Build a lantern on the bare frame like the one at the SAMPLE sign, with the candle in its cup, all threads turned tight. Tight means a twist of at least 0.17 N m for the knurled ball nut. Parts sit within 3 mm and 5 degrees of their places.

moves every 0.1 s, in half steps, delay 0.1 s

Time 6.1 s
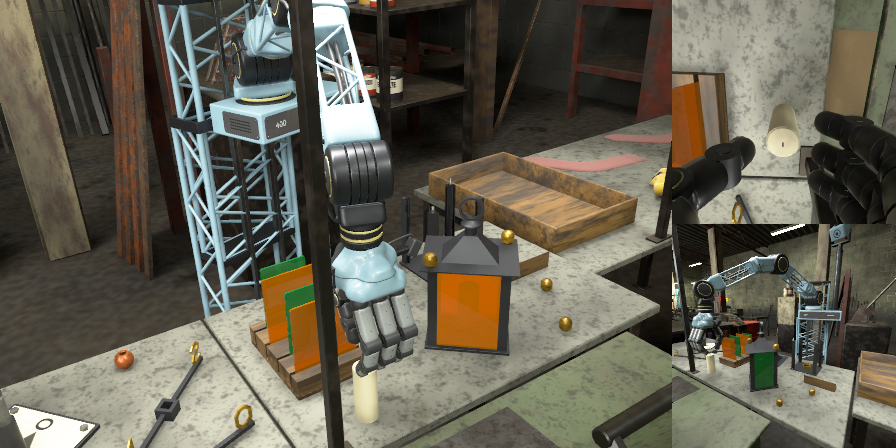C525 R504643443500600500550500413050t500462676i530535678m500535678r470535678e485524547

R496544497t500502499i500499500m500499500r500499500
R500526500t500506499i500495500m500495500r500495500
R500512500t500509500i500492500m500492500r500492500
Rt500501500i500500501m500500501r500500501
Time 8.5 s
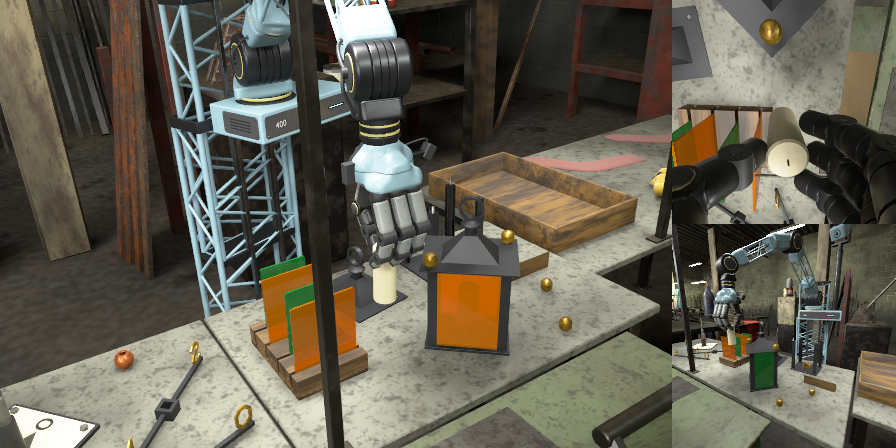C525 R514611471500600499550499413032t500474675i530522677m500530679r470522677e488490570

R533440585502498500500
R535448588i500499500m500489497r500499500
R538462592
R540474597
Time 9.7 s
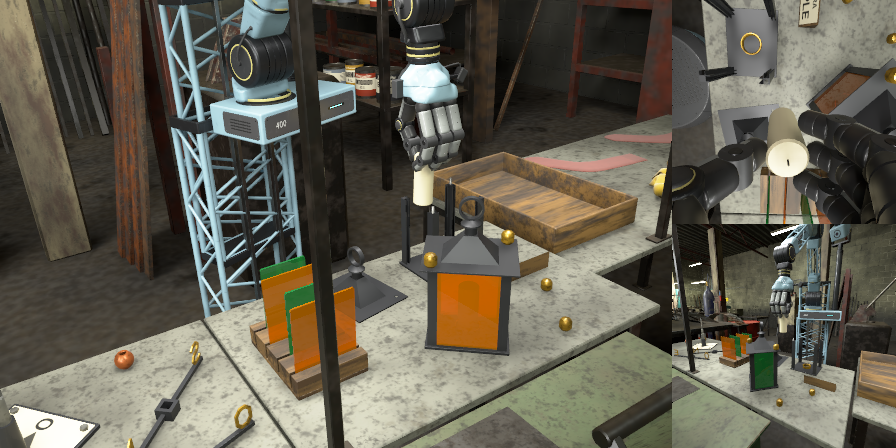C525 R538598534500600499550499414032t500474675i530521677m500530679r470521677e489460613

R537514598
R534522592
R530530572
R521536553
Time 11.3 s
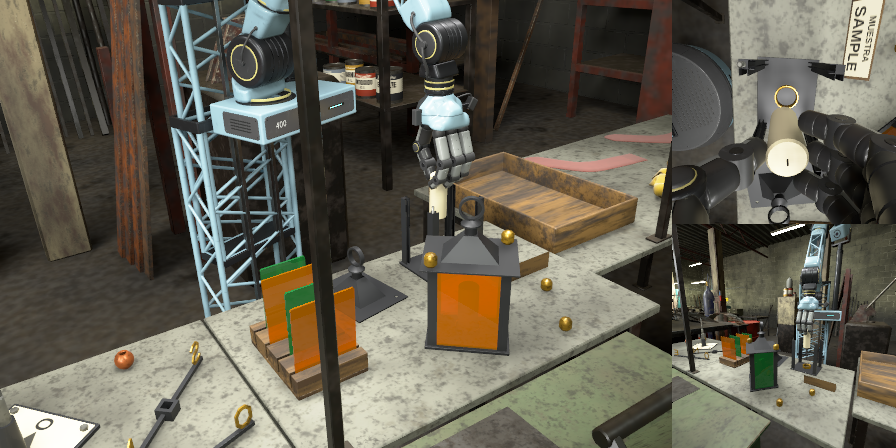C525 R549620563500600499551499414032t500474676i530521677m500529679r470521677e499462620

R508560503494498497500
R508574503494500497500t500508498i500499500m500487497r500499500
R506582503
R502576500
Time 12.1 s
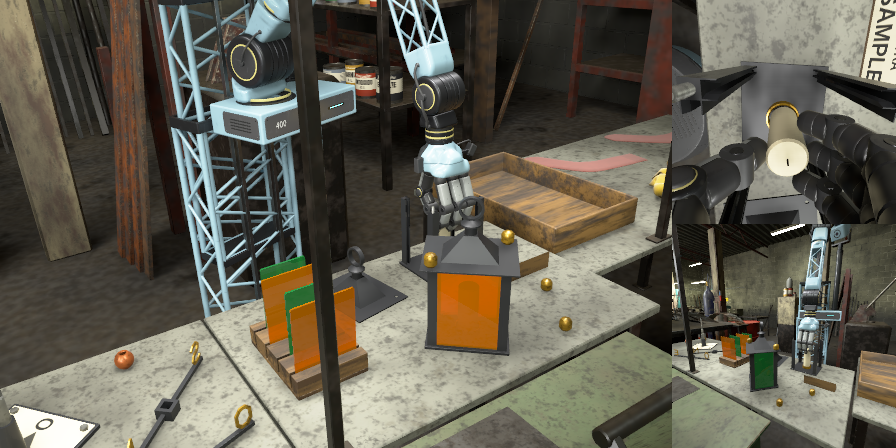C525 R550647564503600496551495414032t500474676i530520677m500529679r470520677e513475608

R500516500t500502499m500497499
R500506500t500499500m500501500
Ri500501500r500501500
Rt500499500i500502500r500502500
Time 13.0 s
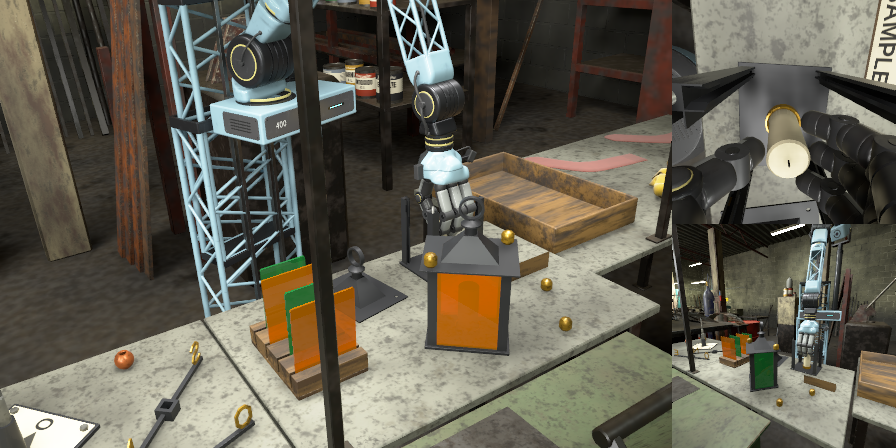C525 R550650564503600496551495414041t500469676i530525677m500534679r470525677e515477606

Rm500499500
Ri500503500m500497500r500503500
hold
Ri500501500r500501500
hold
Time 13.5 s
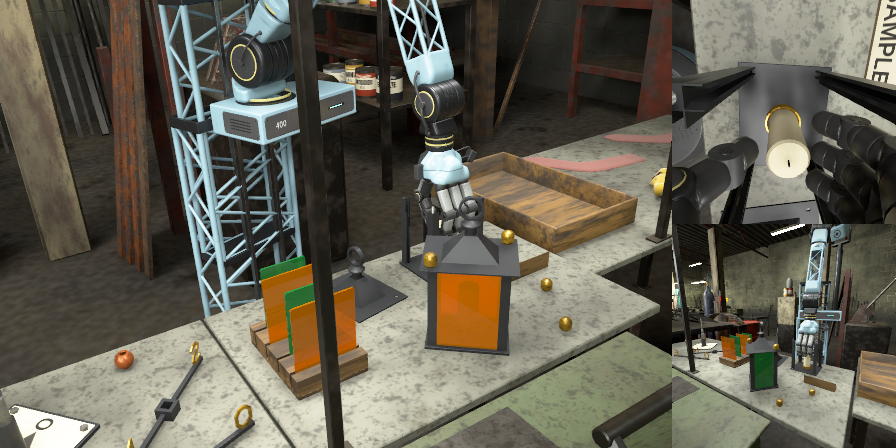C525 R550650564503600496551495414046t500464676i530533678m500534678r470533678e514477606

hold
R500482500
R500460500
R498434500
R498414500
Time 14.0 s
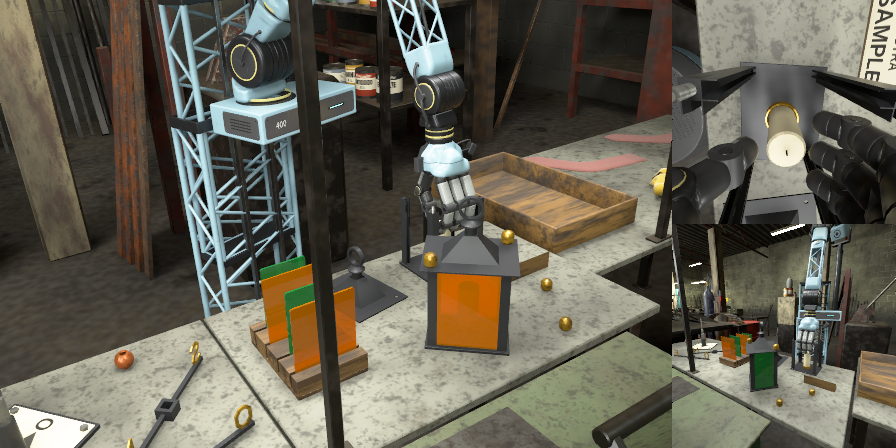C525 R550644564503600496551495414046t500464676i530533678m500534678r470533678e512474608

R498400500500500500500
R495398495498500500500t500502500i500499500m500497500r500499500
R481418472493500495500t500506500i500495500m500494500r500495500
R463446445485500491500t500509500i500492500m500491500r500492500
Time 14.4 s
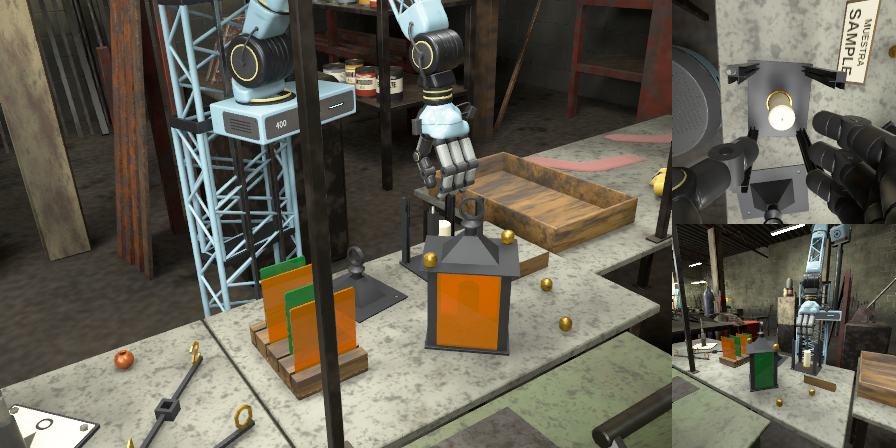C525 R550623563505600494551492415044t500465676i530533678m500532678r470533678e501463619

R446474425480500488500t500511500i500490500m500490500r500490500
R442494418476500486500t500505500i500490500m500494500r500490500
R440502414476500486500t500505500i500495500m500494500r500495500
R441502412478500488500t500501500i500499500m500499500r500499500e466500465
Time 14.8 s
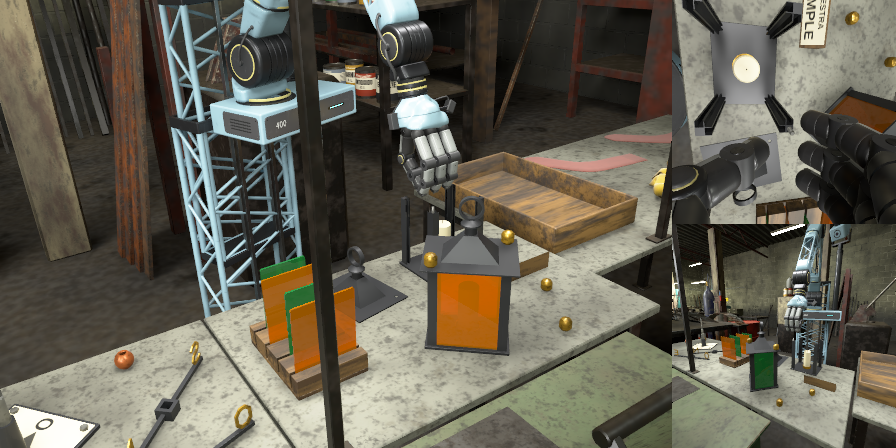C525 R539618546514597479550475417025t500475676i530522678m500523678r470522678e490458619

R440502414481502491500t500504499i500500499m500497499r500500499e472504462
R442502416485502493500t500502500i500499500r500499500e471508458
R442502414486500498500t500502499i500499500r500499500
R443502412488500500500t500504499i500498500m500497500r500498500
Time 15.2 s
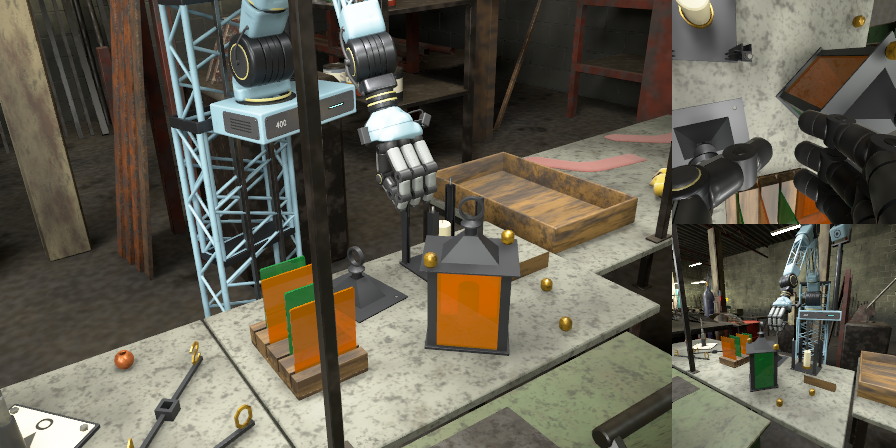C525 R526618527520592467547461421019t500477676i530521678m500520678r470521678e483459610

R443502412494502501500t500508497i500496499m500496499r500496499
R441502410498502502500t500508497i500496499m500495499r500496499
R443500410504500501500t500497501i500501500m500501500r500501500
R442500414513498498500t500495502i500501501m500503501r500501501e460526442
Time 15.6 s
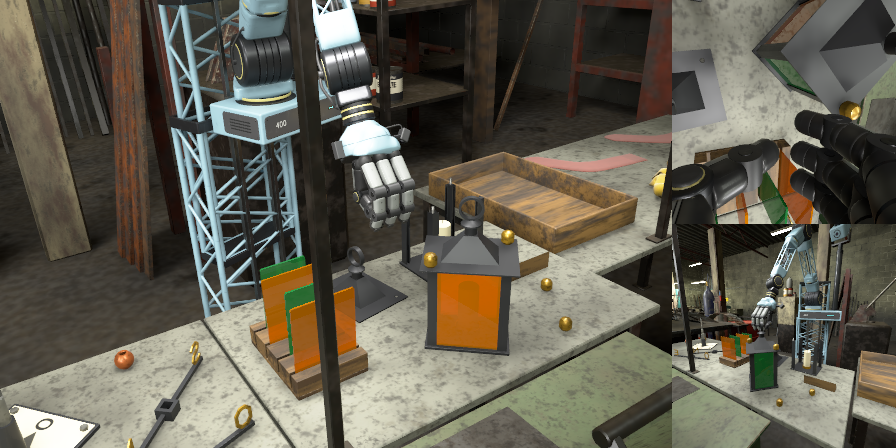C525 R513619507519591464547459422008t500484673i530517677m500516677r470517677e475462599

R443498412519498495500e459532436
R443500410526498492500e453542424
R446500415530496489500t500499501e452552418
R451502422533494488500e456562417
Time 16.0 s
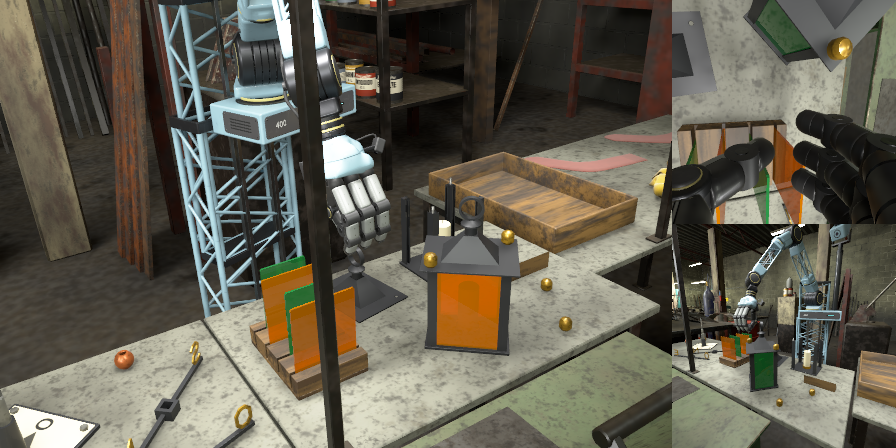C525 R501619488522595480547471417016t500479675i530519678m500519678r470519678e467469584

R456500429535494486500
R457500433535496486500
R457502435533496488500
R460504440530496489500
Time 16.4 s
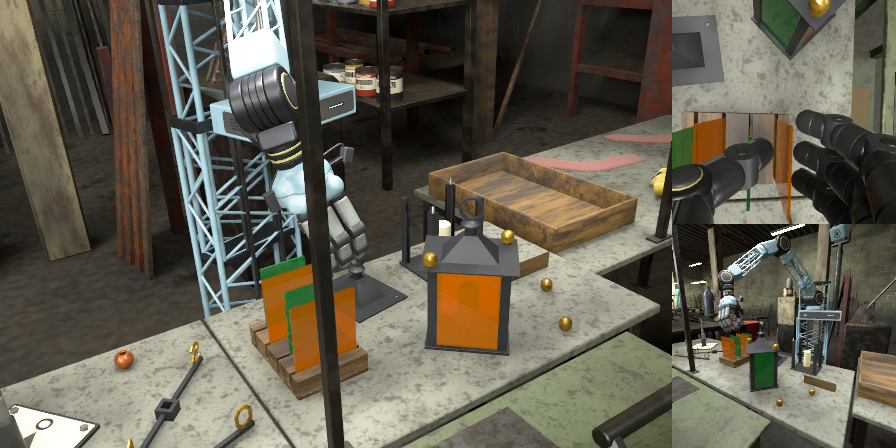C525 R491619473532595506549489413017t500478676i530519678m500519678r470519678e458485566

R471514456524496492500
R484526475513498494500
R496522491505500497500
hold
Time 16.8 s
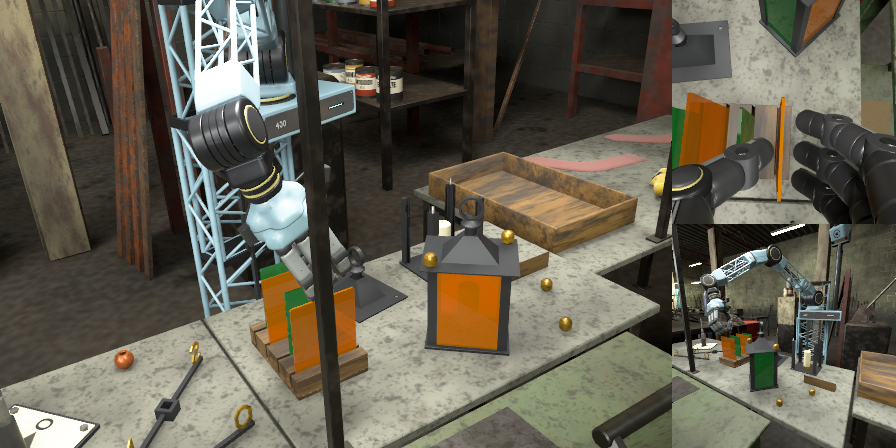C525 R486622465536591521551500414017t500478676i530519678m500519678r470519678e453502552

R502500502500500500500
hold
R502502500
R502514500
R500530502
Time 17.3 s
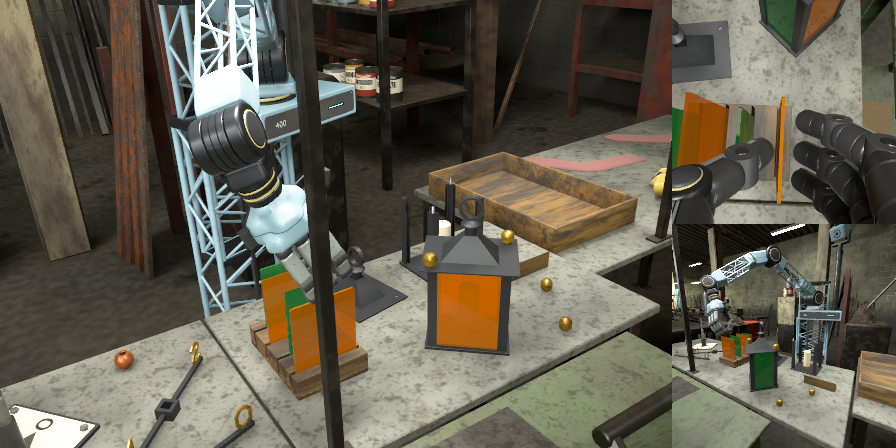C525 R486623465536591521551500414017t500478676i530519678m500519678r470519678e452503551

R499544504
R500548502
R500544500500498502500
R500534500t500501500i500499500m500499500r500499500
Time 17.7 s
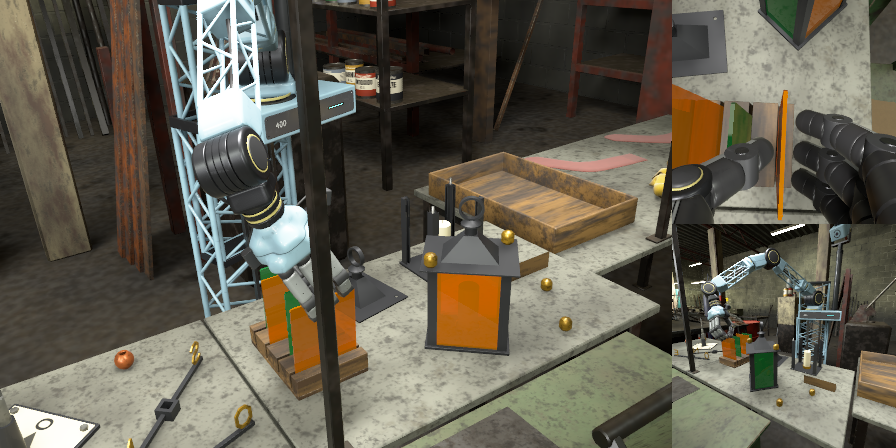C525 R486633465536591521551500414017t500478676i530519678m500519678r470519678e452507549

R500522500500500500500t500505500i500496500m500496500r500496500
R500512502t500505500i500495500m500495500r500495500
Rt500505500i500495500m500495500r500495500
Rt500505500i500495500m500495500r500495500
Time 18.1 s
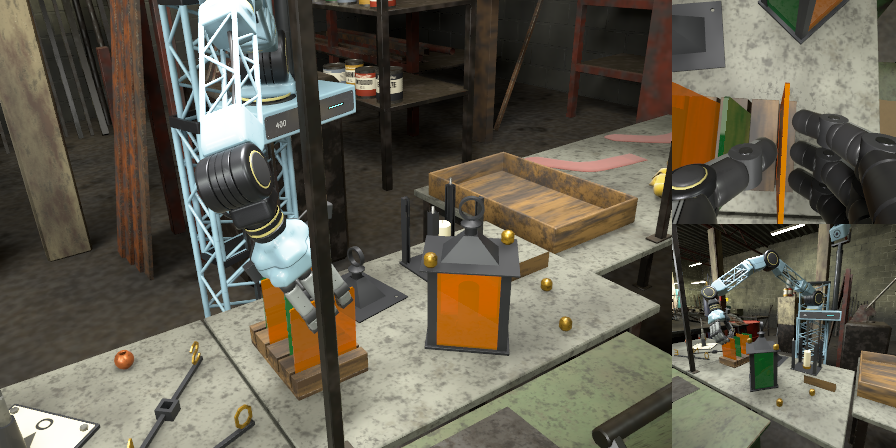C525 R486637465536591522551500414009t500482676i530515678m500515678r470515678e452510547

Rt500505500i500495500m500495500r500495500
R500500500t500505500i500495500m500495500r500495500
Rt500501500i500499500m500498500r500498500
Rt500507497i500497499m500497499r500498499
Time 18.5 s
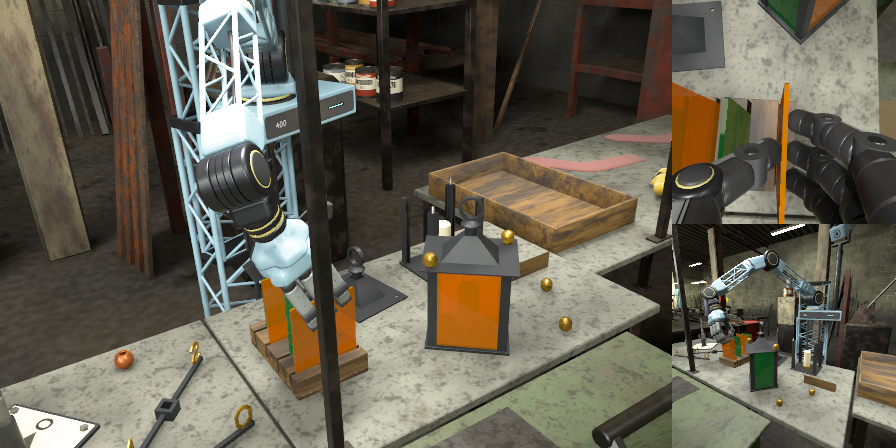C525 R486637465536591522551500414001t500486677i530511679m500510679r470510678e453510547

Rt500514493i500493497m500494497r500494497
Rt500521489i500490495m500490495r500490495
R500498500i500490495
R500484500i500489495m500490495r500490496
R500464500
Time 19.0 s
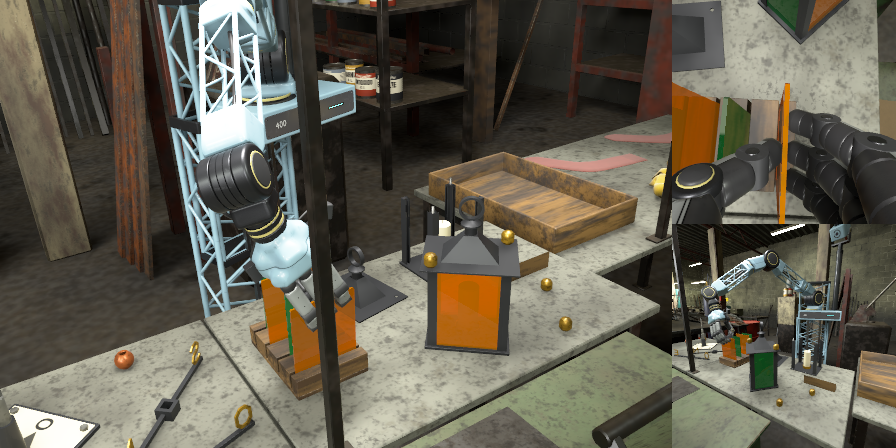C525 R486637466536591522551500414000t500488675i530510678m500509678r470509677e453510547

R509438506m500490496
R520416512
R537406521498500500500
R550410529
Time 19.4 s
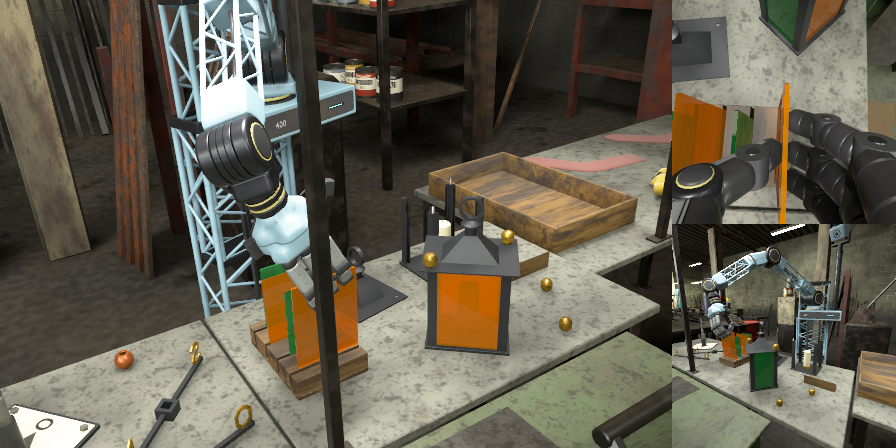C525 R488625466536591521551500414000t500488675i530510678m500510678r470509678e453503552

R559414531
R561416531498502498500
R561416533
R558414537
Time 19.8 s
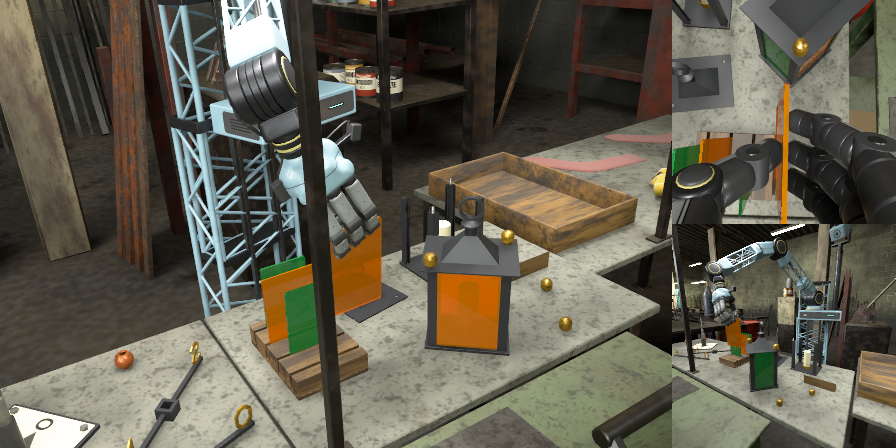C525 R501606473537591519550498414000t500488675i530510678m500510678r470509678e458490562

R564420540498500500500
R566424542
R568430551498500498500
R569438555
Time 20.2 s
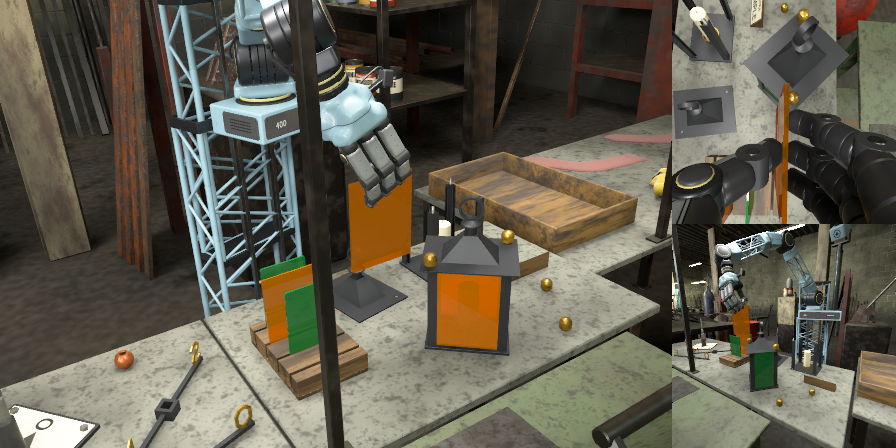C525 R514588482537591517550496413000t500488675i530510678m500510678r470509678e462478573

R572452564500502498500
R572464572498502498500
R569480579
R566494585
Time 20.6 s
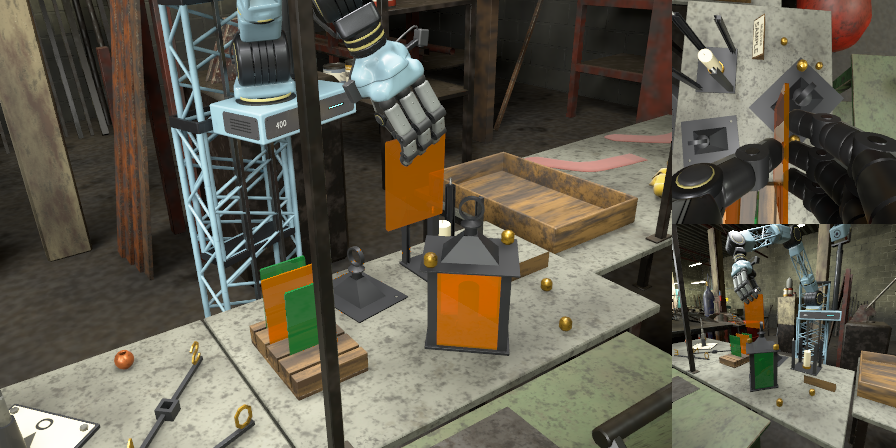C525 R530578496539591516549494413000t500488675i530510678m500510678r470509678e466469585

R561502588498500498500
R554504593
R547504598
R543508599498502500500
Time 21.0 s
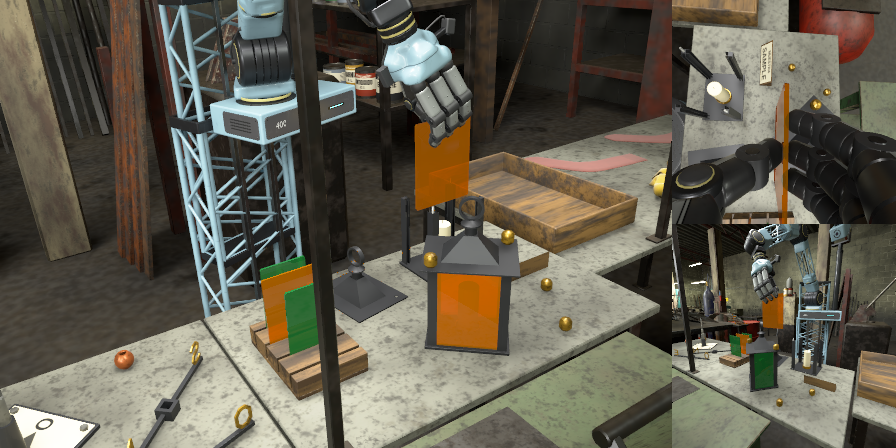C525 R543578515540590514548493413000t500488675i530510678m500510678r470509678e469462597

R539510600
R533510601498500498500
R528514594498500498500
R526520584
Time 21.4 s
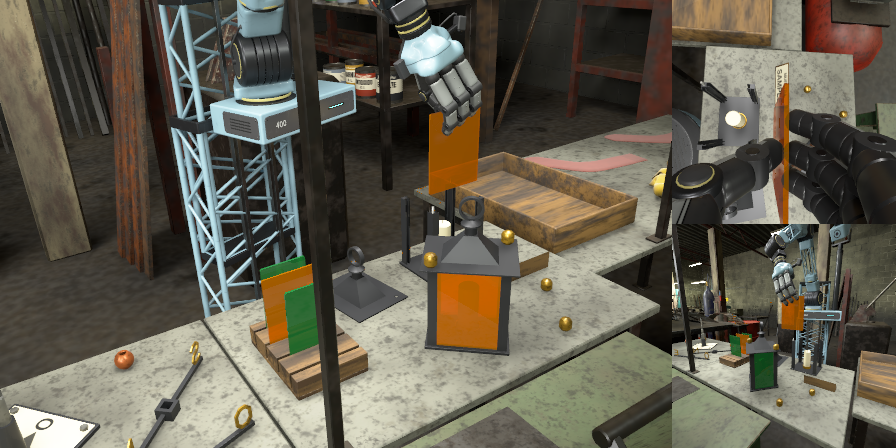C525 R552580537541590513547491412000t500488675i530510678m500510678r470509678e469455610

R518528560
R510536534500500500500
R505540515
R501538504
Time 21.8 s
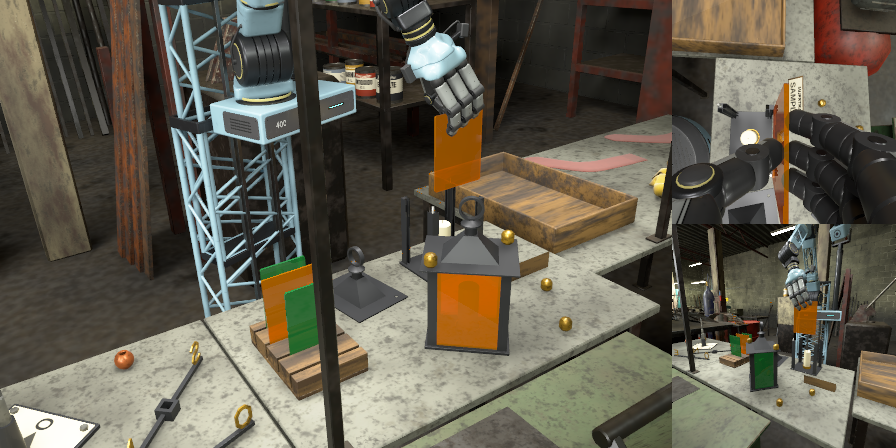C525 R556586551541590512547490412000t500488675i530510678m500510678r470509678e469453615

R500524500
hold
R498498500
hold
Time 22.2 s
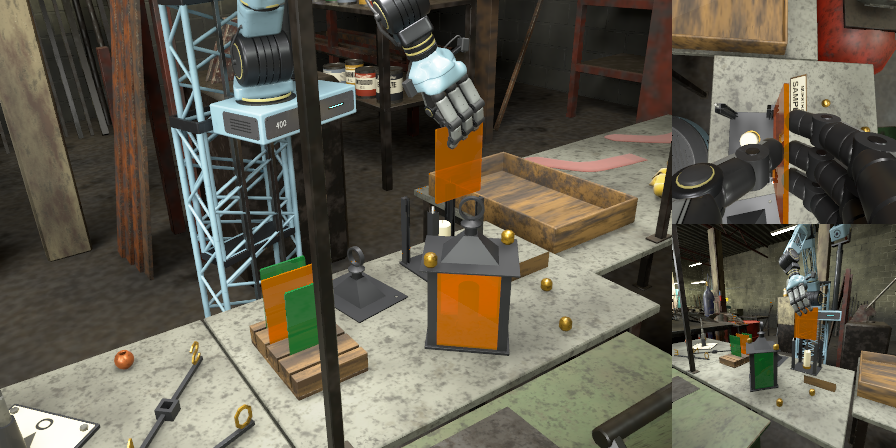C525 R556592552541590512547490412000t500488675i530510678m500510678r470509678e471455612

hold
R500502500
R500506500
R502508500
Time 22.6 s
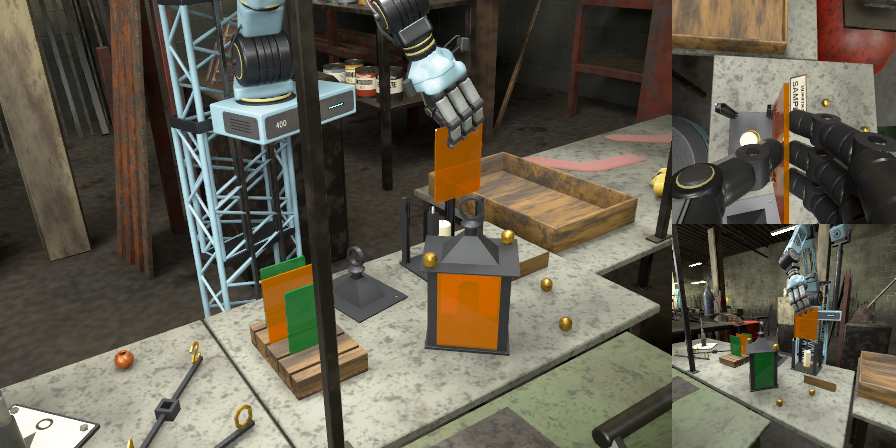C525 R556592552541590512547490412000t500488675i530510678m500510678r470509678e471455612

R502508500
R500508500
R500508500500502500500
R500508500
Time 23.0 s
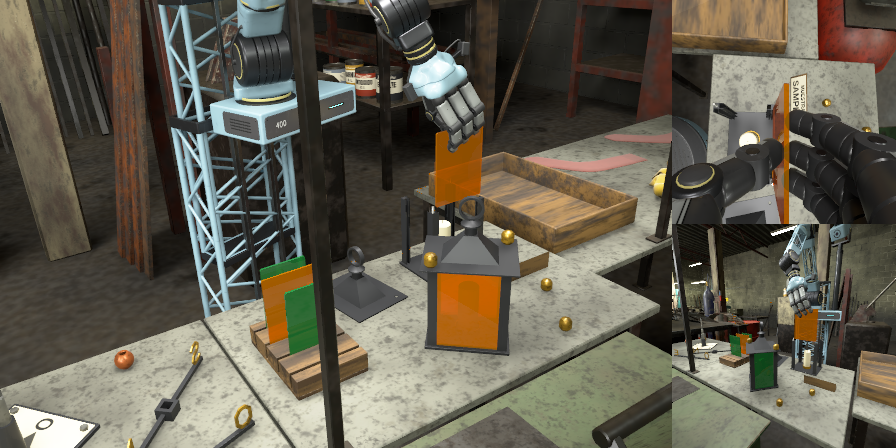C525 R556594552541590512547490412000t500488675i530510678m500510678r470509678e471456611

R500508502
R500508500
R498508500
R498508500
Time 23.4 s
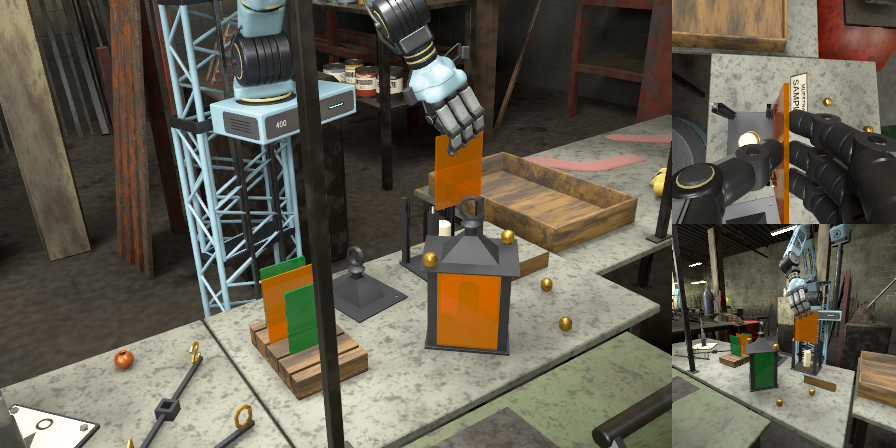C525 R556596552541590512546490412000t500488675i530510678m500510678r470509678e472456609

R500508502
hold
R500500500
hold
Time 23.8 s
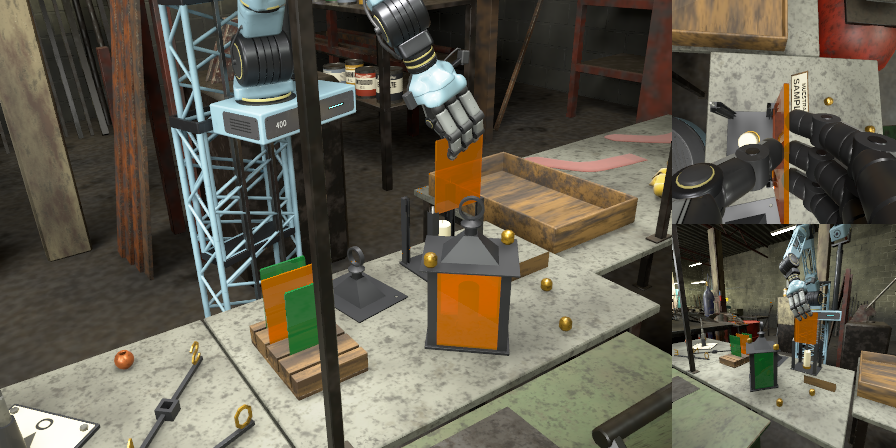C525 R556598552541590512546490412000t500488675i530510678m500510678r470509678e472457608

Rt500518491m500489495r500489495
R500500500
R500512502
R500528502498500500500
R500550502
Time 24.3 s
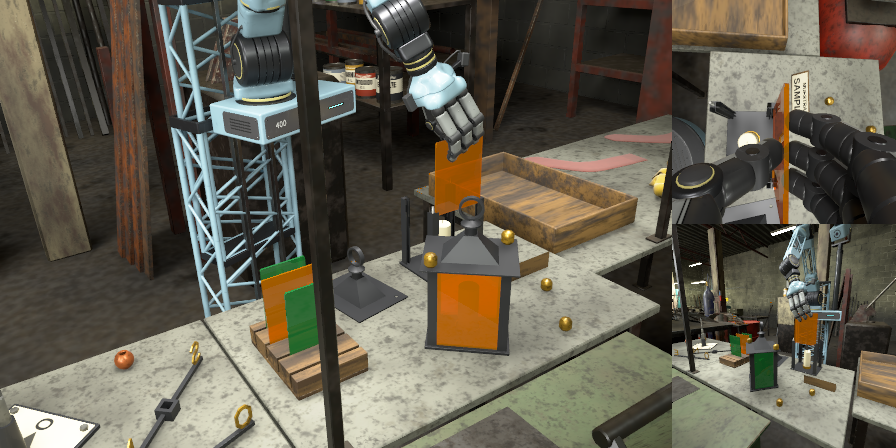C525 R556600552541590511546490412000t500488675i530510678m500510678r470509678e473457608

R500566502
R500576502
R500578502
R500578502498500500500
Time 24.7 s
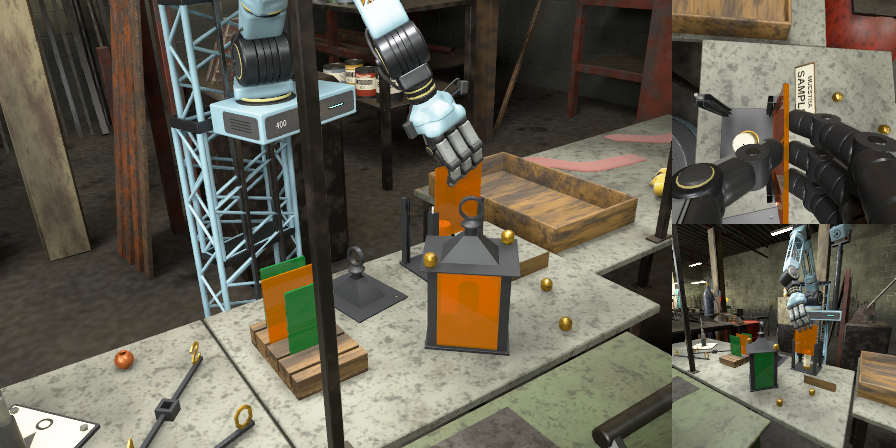C525 R556615552541590511546490412000t500488675i530510678m500509678r470509678e476462599

R500578500
R500570500
R500558502
R500540502e508526469
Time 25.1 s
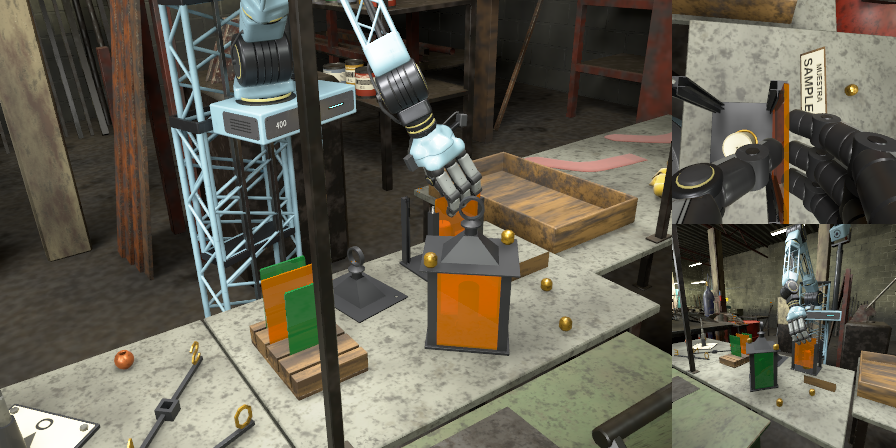C525 R556632552541591510546489412000t500488675i530510678m500510678r470509678e478471586

R500528502t500516493i500491496m500491496r500491496e507518481
R500516500t500507498i500496499m500496499r500496499
R500506500500500500500t500499500i500501500m500501500r500501500
hold
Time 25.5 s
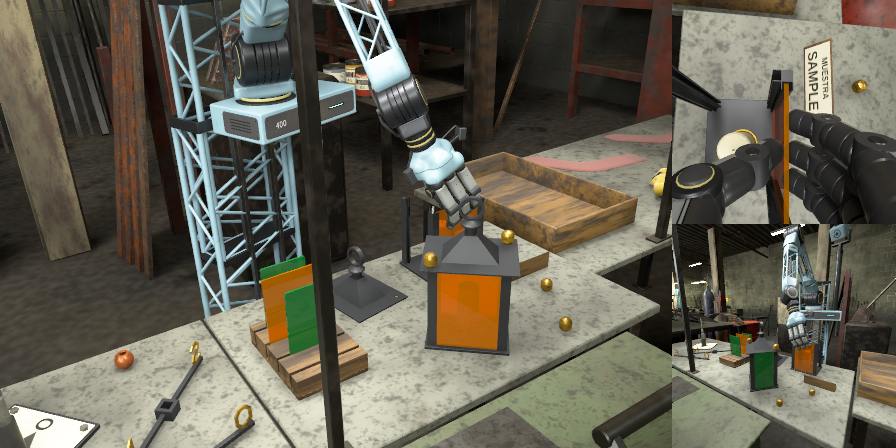C525 R556637552541590510546489412000t500487676i530510678m500510678r470510678e479475581

Rt500499499
Ri500501499m500501499r500500499
Rt500498500i500502500m500502500r500502500
Rt500494500i500506500m500507500r500507500
Rt500493500i500506500r500507500
Rt500495500i500505500m500505500
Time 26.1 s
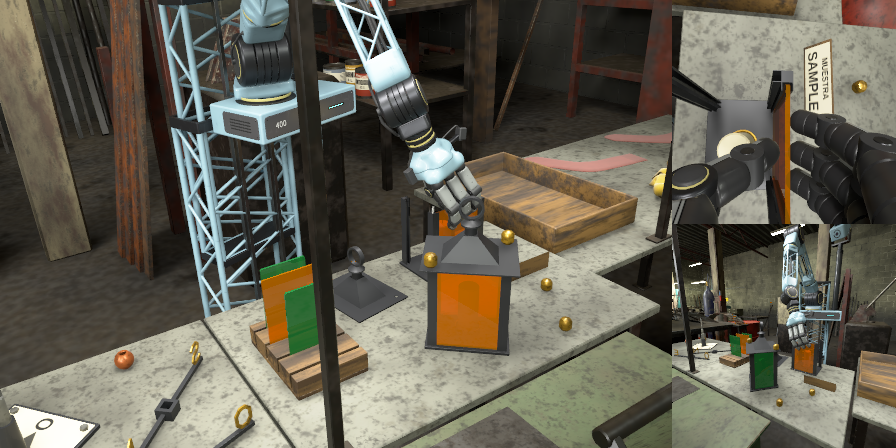C525 R556637552541590510547489412009t500482675i530515678m500515678r470515678e479475581

hold
R500492500
R500476500
R496454497
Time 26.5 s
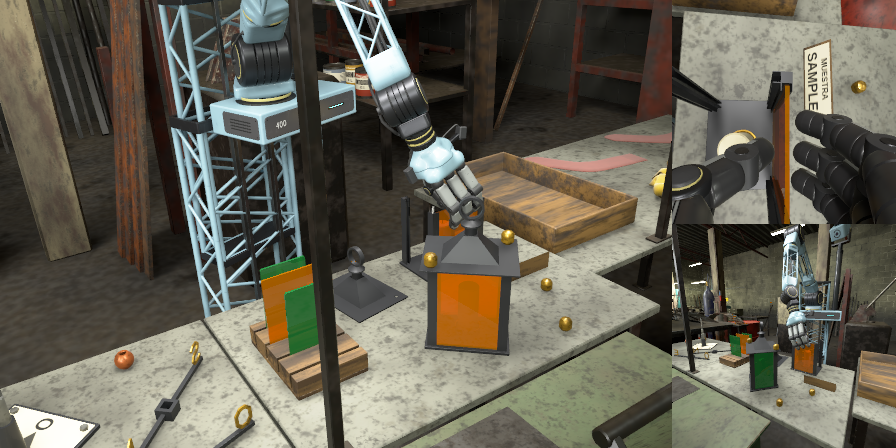C525 R556636552541590510547489412016t500479675i530518678m500519678r470519678e479475582

R489432492496500501500
R474432477491502504500
R451454457482502509500
R436478440476504512500
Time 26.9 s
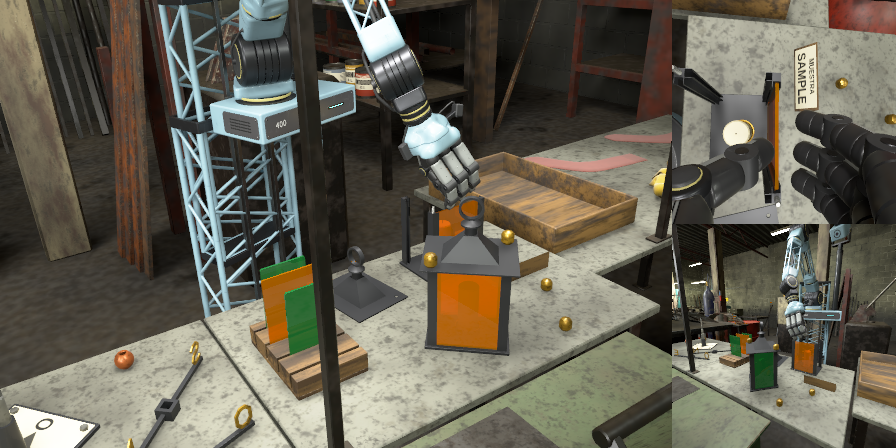C525 R552623548540592505546485412016t500479675i530519678m500519678r470519678e477467592

R429490432475504514500
R427494430473504513500
R427496430473506513500
R425494430475506514500
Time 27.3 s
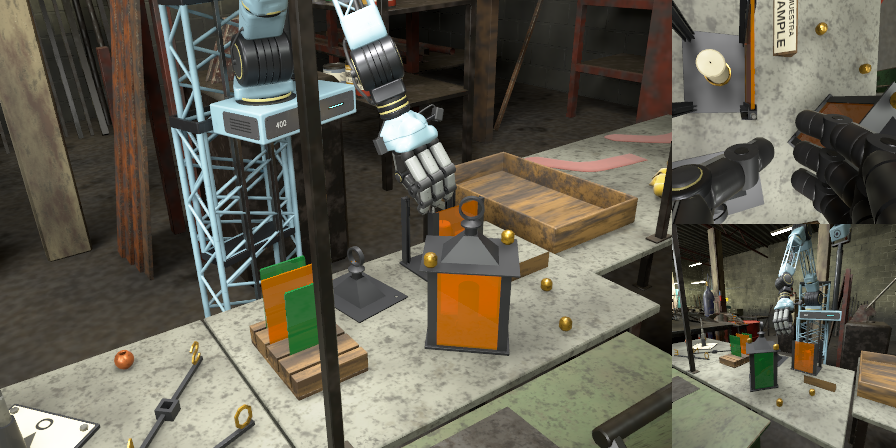C525 R537620533531594486545472415016t500479675i530519678m500519678r470519678e476462599

R425496430479504513500
R428498428484502509500
R426498428490502508500
R423498429
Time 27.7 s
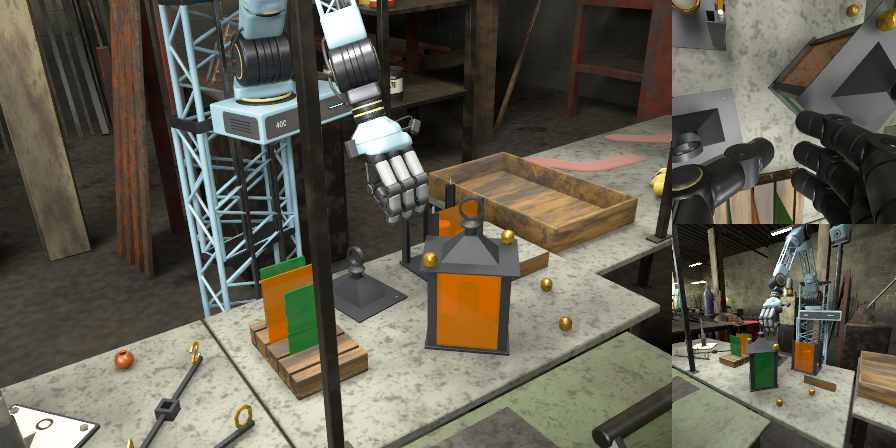C525 R520619517524593473546465418016t500479675i530519678m500519678r470519678e474462599

R426498428502500502500
R424498425508498501500
R424498425516498499500e466528449
R426498426521496496500e462536438
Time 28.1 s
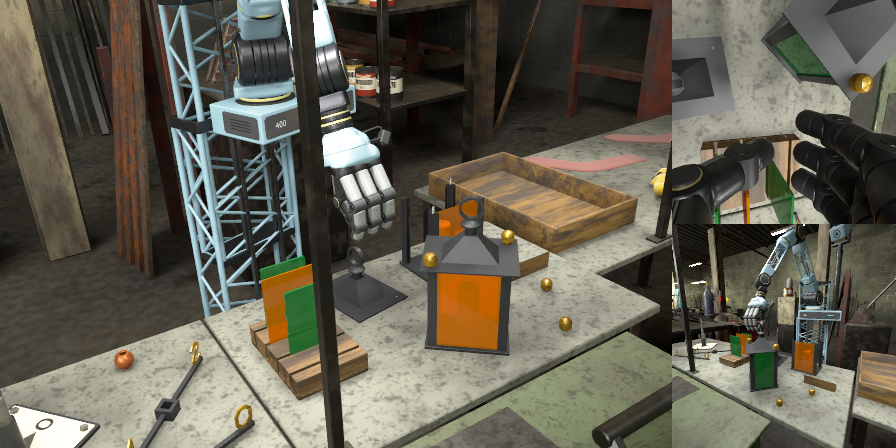C525 R504619501522595477547469417016t500479675i530519678m500519678r470519678e467465591

R424500423526496492500
R428500426530496491500
R437502434532496490500
R447502446530494489500
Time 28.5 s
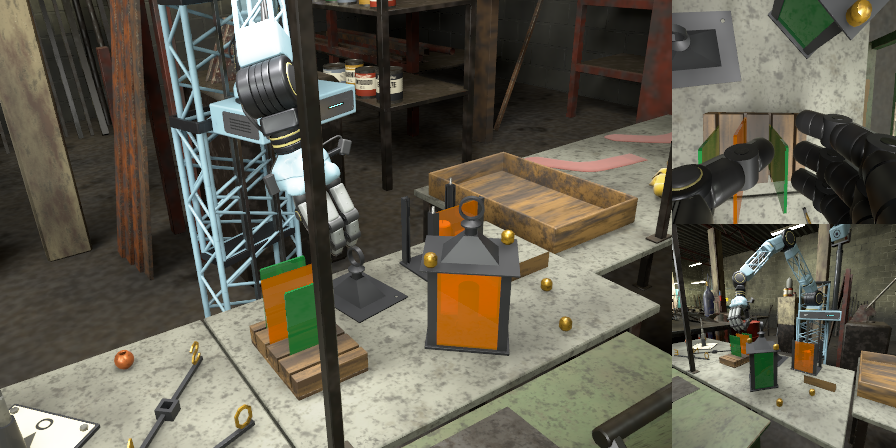C525 R488619485528596498548484414016t500479675i530519678m500519678r470519678e459475576

R455502455530496489500
R467508468526496489500
R481522480516498493500
R492524490509500496500
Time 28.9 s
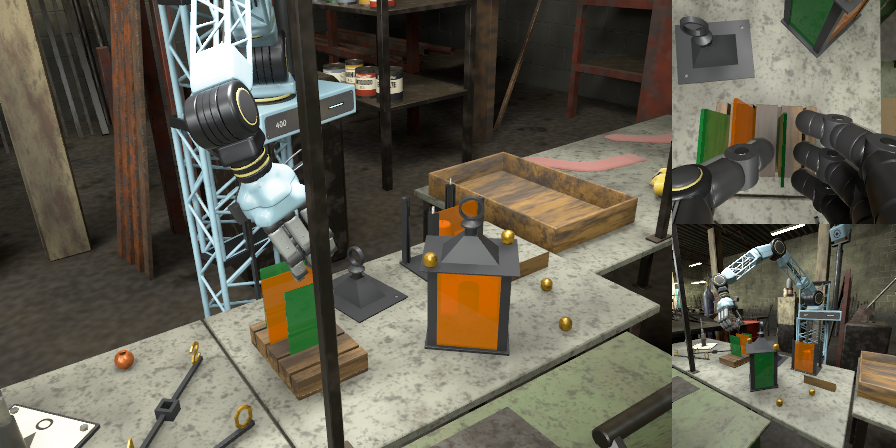C525 R480620477535592519551498414016t500479675i530519678m500519678r470519678e451490561

hold
R500502500500500500500
hold
R502500502
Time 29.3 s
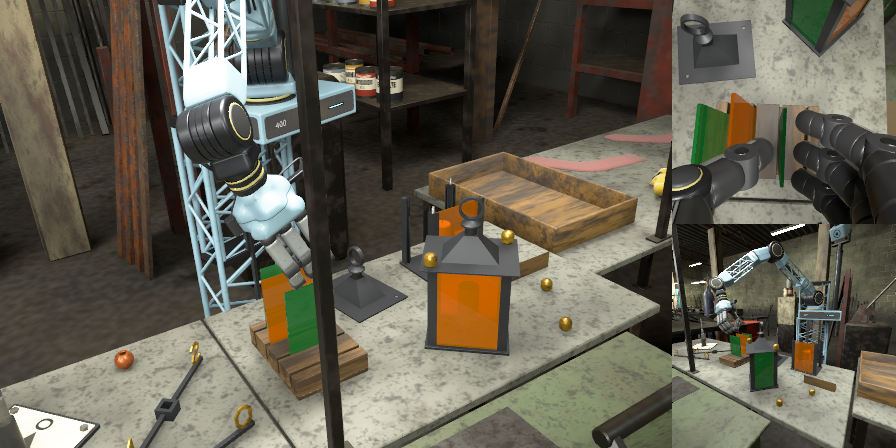C525 R479623476535591521551500414016t500479675i530519678m500519678r470519678e450494557

hold
hold
R502512500
R504526501
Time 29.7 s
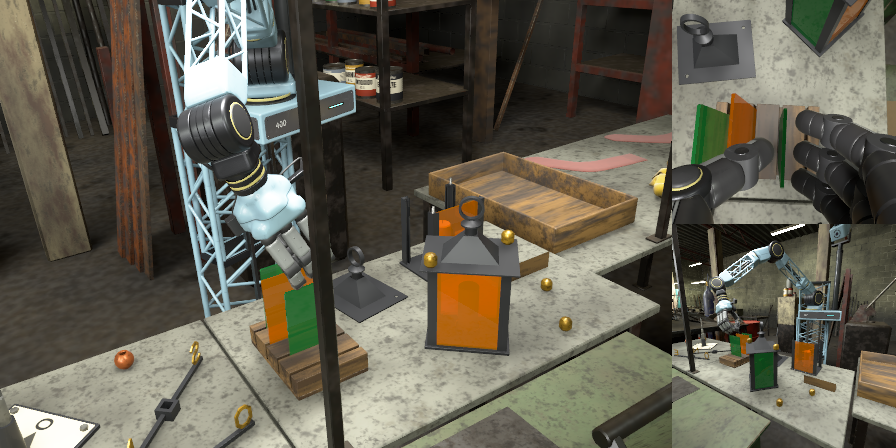C525 R479623476535591521551500414016t500479675i530519678m500519678r470519678e450494557

R504540501
R502546500
R500544500
R500536500m500499500r500499500
